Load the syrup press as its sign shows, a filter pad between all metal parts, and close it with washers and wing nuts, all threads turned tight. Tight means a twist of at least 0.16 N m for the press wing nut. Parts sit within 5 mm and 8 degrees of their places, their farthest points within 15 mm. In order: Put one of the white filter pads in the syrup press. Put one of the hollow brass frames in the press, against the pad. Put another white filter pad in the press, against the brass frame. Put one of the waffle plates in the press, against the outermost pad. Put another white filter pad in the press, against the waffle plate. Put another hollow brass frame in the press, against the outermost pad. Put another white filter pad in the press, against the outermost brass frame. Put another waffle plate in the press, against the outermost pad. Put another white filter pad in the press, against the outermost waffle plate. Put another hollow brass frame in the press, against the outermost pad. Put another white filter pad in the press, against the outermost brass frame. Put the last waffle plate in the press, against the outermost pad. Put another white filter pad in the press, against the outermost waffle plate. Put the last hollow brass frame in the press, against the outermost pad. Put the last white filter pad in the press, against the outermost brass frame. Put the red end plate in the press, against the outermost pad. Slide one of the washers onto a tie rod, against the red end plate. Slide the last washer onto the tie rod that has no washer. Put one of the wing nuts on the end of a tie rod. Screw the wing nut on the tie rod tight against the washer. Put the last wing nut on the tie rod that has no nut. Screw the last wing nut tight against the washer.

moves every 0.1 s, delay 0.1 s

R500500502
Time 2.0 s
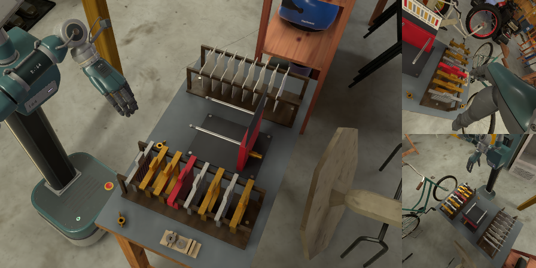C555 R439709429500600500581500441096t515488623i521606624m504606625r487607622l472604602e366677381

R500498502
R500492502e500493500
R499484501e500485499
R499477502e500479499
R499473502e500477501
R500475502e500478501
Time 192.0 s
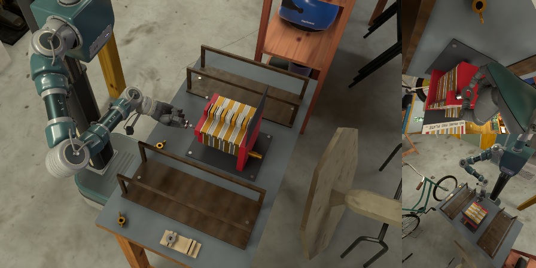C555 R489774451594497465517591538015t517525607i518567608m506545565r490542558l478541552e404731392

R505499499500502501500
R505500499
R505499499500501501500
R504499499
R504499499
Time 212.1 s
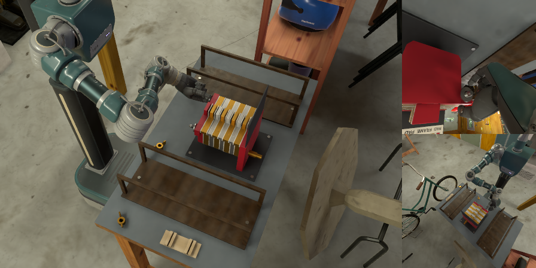C555 R508773481589499455519591536035t515513625i515582625m506544568r490541560l478540553e448727421

Rm500499504
Rr500501503l500500502
hold
R498499502r500500501l500500501
R493499504r500500501
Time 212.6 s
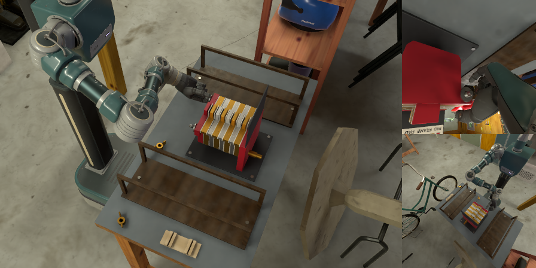C555 R508773481589499455519591536045t515505625i515588625m506543574r490540565l478539559e448727421

R485499504501501502500
R473497499503502505500
R465494488505502508500m500500501
R467490473508504511500
R473488460510505514500
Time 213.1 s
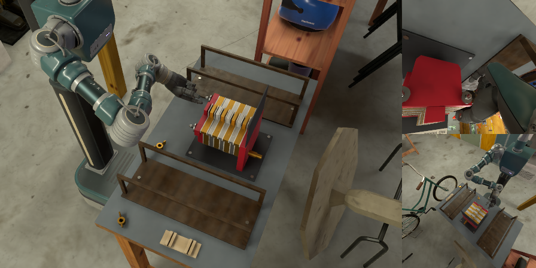C555 R496772479588509454512590541045t515505625i515588625m506543574r490540566l478539560e445728417

R477488454511506517500
R479488453511506517500
R479488454511506517500
R479488454511506516500e444466464
R479488454511506516500e442469471
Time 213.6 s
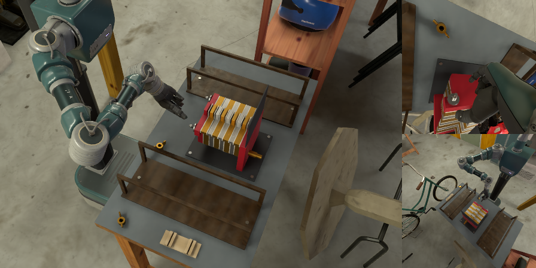C555 R484768454576543451492581558045t515505625i515588625m506543575r490540566l478539560e422715394

R479489454511506517500
R479491454511505517500
R477492454511505516500
R475493455511506516500
R473494456511506516500
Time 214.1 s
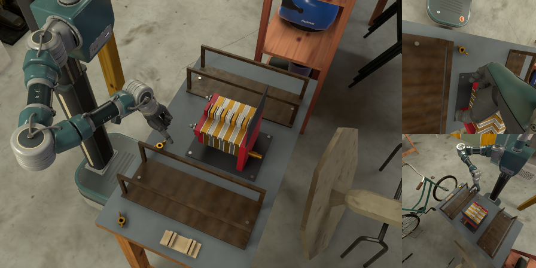C555 R471764429554572457477562575045t515505625i515588625m506543575r490540566l478539560e392703384

R473496457511505516500
R471498458511505517500
R470499458511505517500
R469499458510505517500
R469499458510505517500
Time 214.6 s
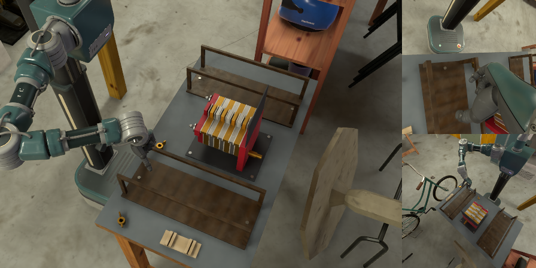C555 R454763406527592472470536588045t515505625i515588625m506543575r490540566l478539560e374702384

R470499458510505517500
R470500457510505517500e498499500
R470502458510505517500e503499499
R471506460509505516500e508502499
R475515467507504513500e510506499
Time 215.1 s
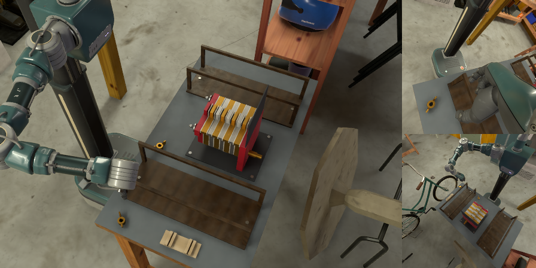C555 R436764385496600491471508595045t515505625i515588625m506543575r490540566l478539560e371701385

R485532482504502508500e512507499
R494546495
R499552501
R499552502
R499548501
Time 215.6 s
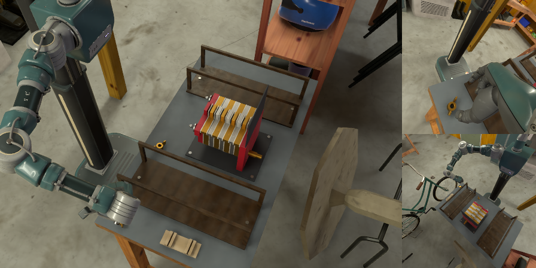C555 R431784378486599497474499596045t515505625i515588625m506543575r490540566l478539560e377706384

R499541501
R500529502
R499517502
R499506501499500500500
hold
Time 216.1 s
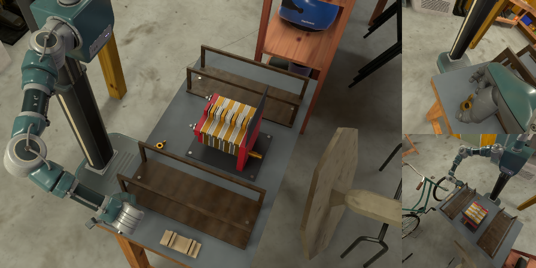C555 R431801378486599497474499596045t515505625i515588625m506543575r490540566l478539560e383713385

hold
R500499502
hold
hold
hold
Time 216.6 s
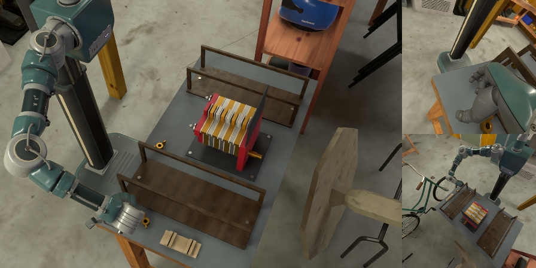C555 R431801378486599497474500596045t515505625i515588625m506543575r490540566l478539560e383713385

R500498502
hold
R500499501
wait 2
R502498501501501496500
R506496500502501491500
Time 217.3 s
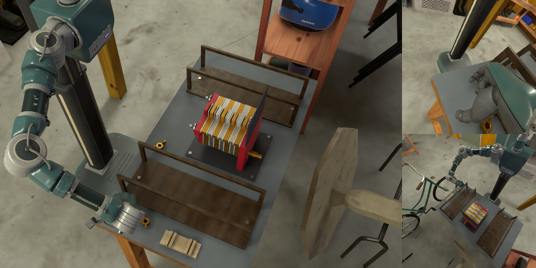C555 R431801378486599497474500596045t515505625i515588625m506543575r490540566l478539560e383713385

R510494499503502485500
R513493499504503481500
R518494497505503480500e492496500
R523495497505502480500e498501500
R530498496504502485500e509506501
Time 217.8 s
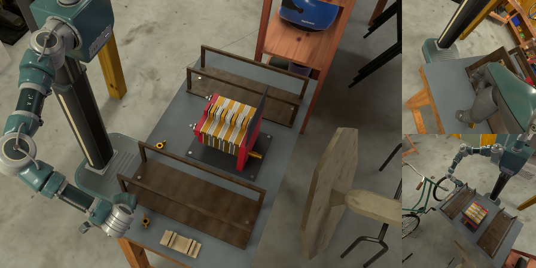C555 R438798377513599503477500597045t515505625i515588625m506543575r490540566l478539560e377712385

R532502497502501492500e522510501
R526505498
R513508500
R502507501
R498503501
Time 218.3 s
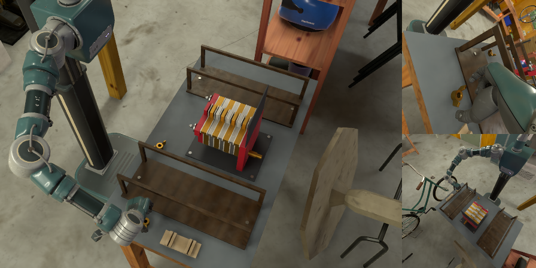C555 R452800375527596506479500598045t515505625i515588625m506543575r490540566l478539560e385715385

hold
hold
R500503502
R501507502
R501508502
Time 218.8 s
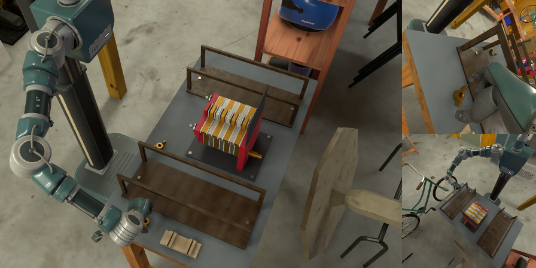C555 R451801375527596506479500598045t515505625i515588625m506543575r490540566l478539560e385716385

R500507502
R499504501
hold
hold
hold
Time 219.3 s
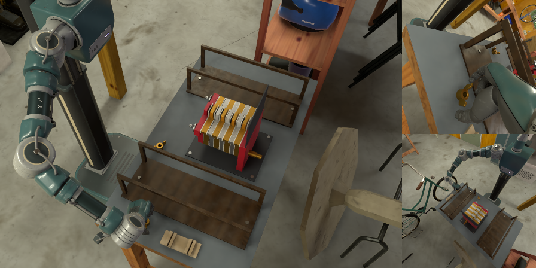C555 R452805375527596506479500598045t515505625i515588625m506543575r490540566l478539560e387718385

Rt500505500i500494500
Rt500510500i500489500
Rt500511500i500488500
Rt500509500i500495500
Rt500502500i501496500m500500499
Rt501510498i502487498m500500497r500500497l501501498
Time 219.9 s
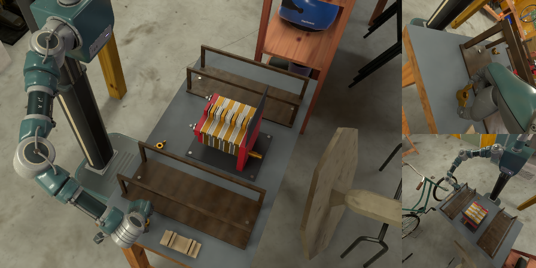C555 R452805375527596506479500598033t515513625i514579625m506543575r490540566l478539560e387718385

Rt502519497i503478496
Rt501521497i502478496m500500497r500500497l501500497
Rt501525496i502476495m500500497r500500497l500500498
Rm500500497l500500498
R500495502m500500497r500500497l500500498
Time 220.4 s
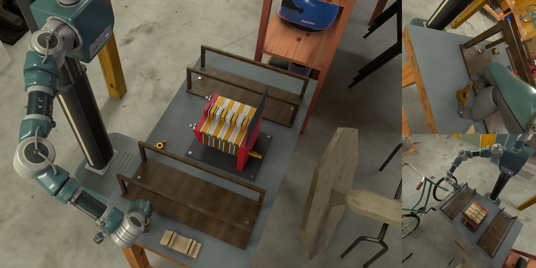C555 R452805375527596506479500598031t515514625i515577625m506543570r490540562l479540556e387718385

R500489502t502525495m500500497r500500497l501501498
R499478502
R499464502m500500497r500501497l500501498
R500453502e487480497
R500447501t501523496m500501497l500500498
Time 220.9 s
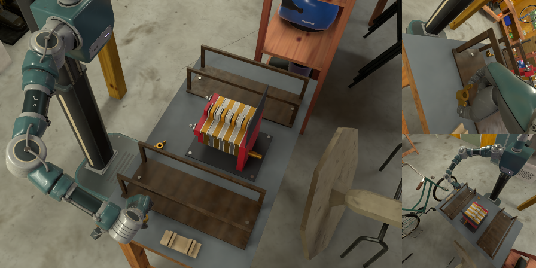C555 R452794375527596506479500598031t515514624i515577625m507543565r490541558l479541553e383714385

R501445501
R501444502i502477495r500501499l500501499
R502447506499499499500
R505454514496497498500
R511468527491494496500t501522496i503478495m500501500r499502499
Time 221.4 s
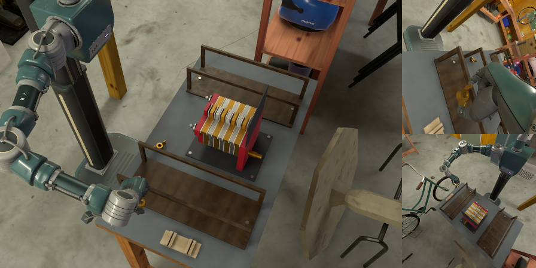C555 R452766376528596504478502598031t515514624i514577625m507544563r490542556l478542551e376705384

R518485542485490493500t501521496e495492500
R521497552482487491500i504479496e500493499
R522501555481486490500
R522502554480485489500t501522496
R522502553480485489500t501524496i502477495
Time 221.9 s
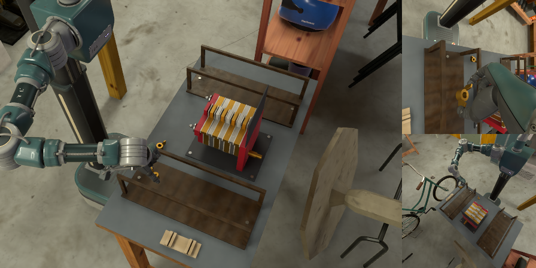C555 R463760398542589483462534586032t515514624i516577625m506545563r490543556l478542551e375701384

R521503553480485490500i502476495
R520503553481486490500
R519504554481486490500e542500503
R517506554481486490500e548499506
R516507553481486490500
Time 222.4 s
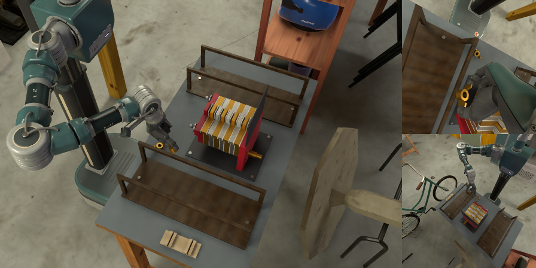C555 R476762424563570467453569555032t515514624i516577626m506545563r490543556l478542551e391702384

R514508553481486490500
R512510553480486491500
R510511553480486491500
R510512553480486490500
R509512553481486490500
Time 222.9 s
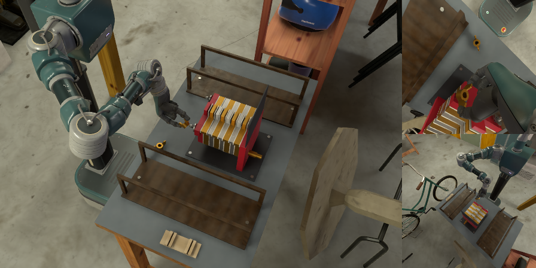C555 R485766452582545464457589514032t515514624i516577626m506545563r490543556l478542551e424705394

R510512552481486490500t503523496i502477495e558513555
R510512552480486490500
R511512550481487490500
R511512547483488491500
R511509536486490493500
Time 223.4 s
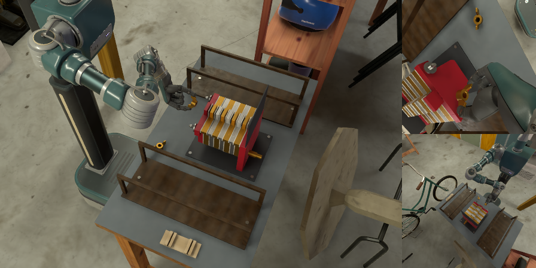C555 R491771479595518474475593473032t516514624i516577626m506545563r490543556l478542551e454713423

R511505521491494496500
R509502508496497498500
hold
hold
R499500501
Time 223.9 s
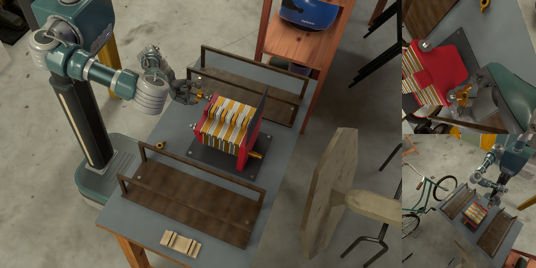C555 R496773487598510480483590461032t516514624i516577626m506545563r490543556l478542551e461715437

hold
R500500501
R502500500499501500500
R504500499
R505499500500501499500
R505499499500501499500
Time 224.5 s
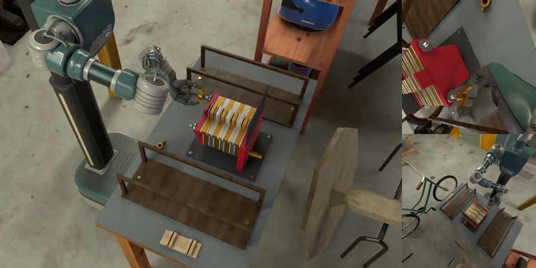C555 R497773487597510479483590460032t516514624i516577626m506545563r490543556l478542551e461715437

R504500499
R504500499
R504499499
R505499498
R505499498
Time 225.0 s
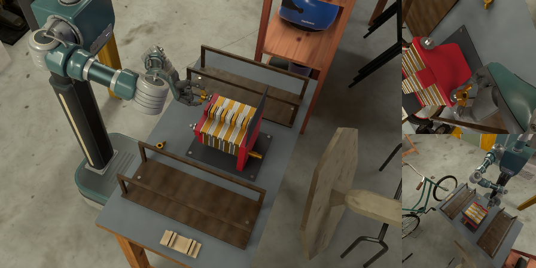C555 R500773486597509478483590461032t516514624i516577626m506545563r490543556l478542551e461715436

R504500498
R504500499
R504499499
R505499499
R504499499
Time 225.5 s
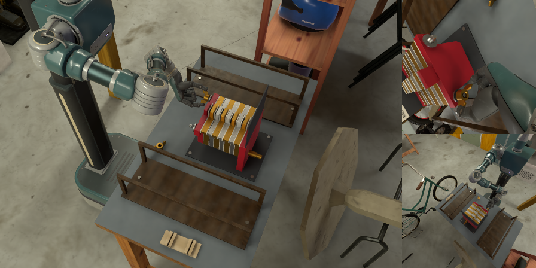C555 R502773484597509478483590461032t516514624i516577626m506545563r490543556l478542551e461714435

R504499499
R503499499
R499500501
hold
hold
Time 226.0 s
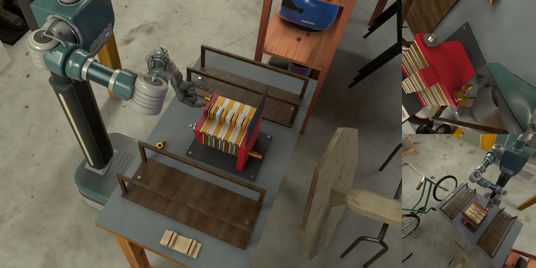C555 R503773484597509479483590461032t515514624i515577626m506545563r490543556l478542551e460714435

hold
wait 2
R499499500507500497500
R499500501515500493500
R499500501518500492500
R499500501518500492500e485514477
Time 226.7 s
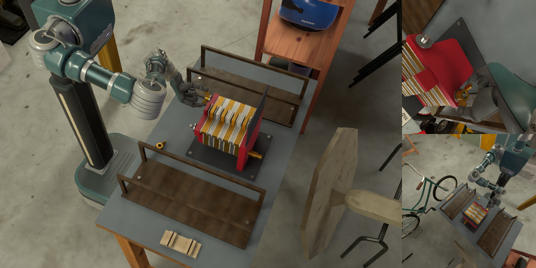C555 R503773484598506479489596473032t515514624i516577626m506545563r490543556l478542551e459715432

R499500502518500492500e480523475
R499500502518500491500
R499500502518499491500
R499500502518499492500
R499500502518499492500t503523496i502476494
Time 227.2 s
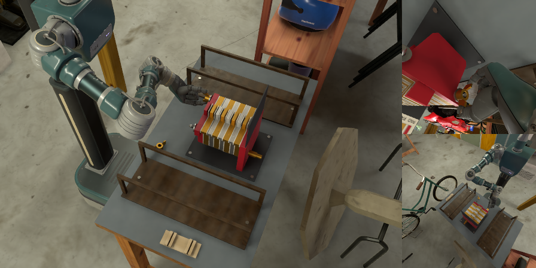C555 R503773484598497480504600505032t516514624i516577626m506545563r490543556l478542551e450723421

R499500503518500492500
R499500503518500492500
R499500503517499492500
R498500502511499495500
hold
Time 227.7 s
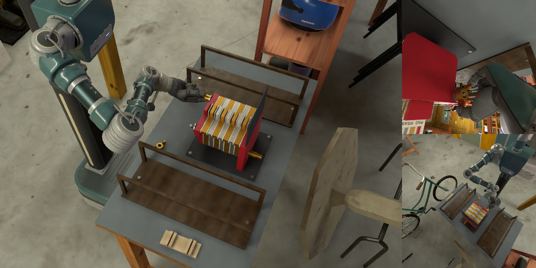C555 R504773484597489479519592536032t517514624i515577625m506545563r490543556l478542551e441730413

hold
Rt500518497i501481496
Rt500506499i500494499
Rt500499500i500501500
Rt500499500i501501500
Rt500498500i500501500
Rt500498500i500501500
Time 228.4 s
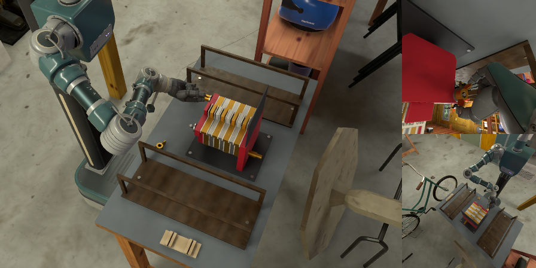C555 R503773484597489479519591537035t517512624i515580625m506545563r490543556l478542551e439731412

Rt500495500i500505500m500499502r500499501l500499501
Rt499493500i500509500m500499505r500499502l500500503
Rt498495500i500507500m500498507r500498506l500499504
Rm500499507r500499504l501497504
R500498502500501500500m500500506r500499507l501498505
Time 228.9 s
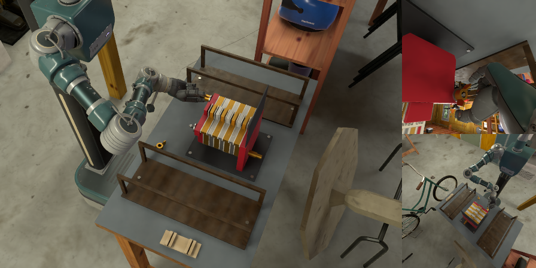C555 R503773484597489479519591537045t516505624i515588625m506543569r490541560l478541555e439730412

R502493506501505501500r500499505l501499503
R503486510501508503500r500499503
R503479510501510504500r500500502l501500501e517495517
R501474506502510504500r500500501
R498474501502510504500l500500501
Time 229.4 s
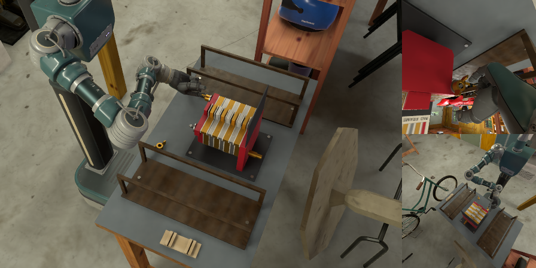C555 R504767487594493467519591537046t515505624i515588625m506544574r490540566l479539559e444730417

R496477495502510504500
R494482490501507502500
R493487486
R491494483
R491502482
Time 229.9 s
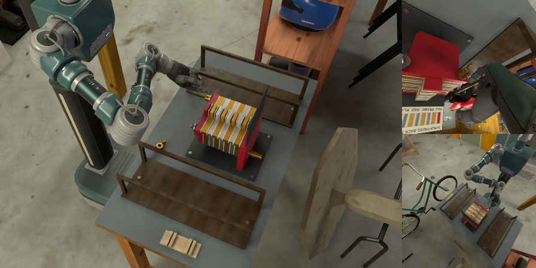C555 R501757481590499457519591537046t515505624i515588625m506544574r490540566l478539559e446726417

R492511485
R494517489
R498521497
R502521504
R505518512
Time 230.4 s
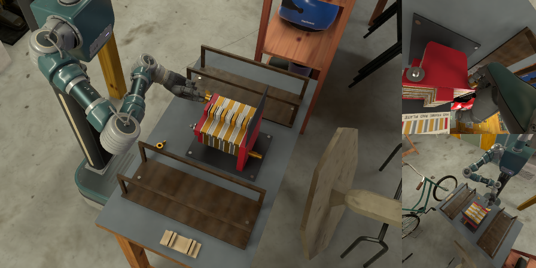C555 R499765475590498457520591537045t515505624i515586626m506544574r490540566l478539559e439728411

R507512517
R508504520i500504500
R509496521i500505499
R507487518i499505499
R505481513
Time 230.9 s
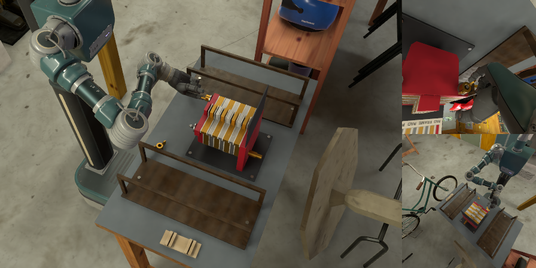C555 R503768483590499457519591537046t515505624i516589625m506544574r490540566l478539559e444733418

R501478505i498500500e506488500
R498478497e502485493
R494482489i499496501
R492488484
R491497482i500494501
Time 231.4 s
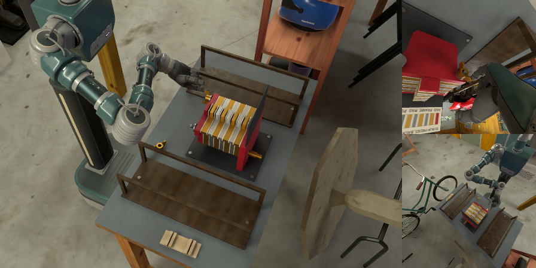C555 R502758483590499457519591537048t515505624i514593625m506544574r490540566l478539559e446727418

R491505482i501494500
R492513485i501495500
R495518490
R499521499i502499500
R503521507
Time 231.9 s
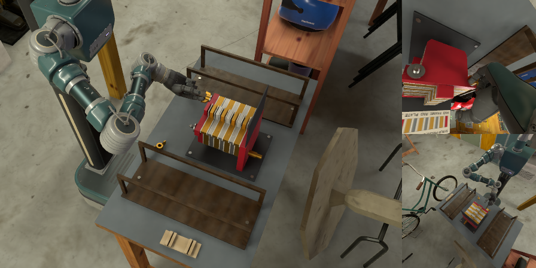C555 R499763475590498457520591537044t515505624i514585625m506544574r490540566l478539559e439728411

R506517514i502502500
R508511518i501504500
R509502521i500506500
R509493520i499507500
R506485516i498506500
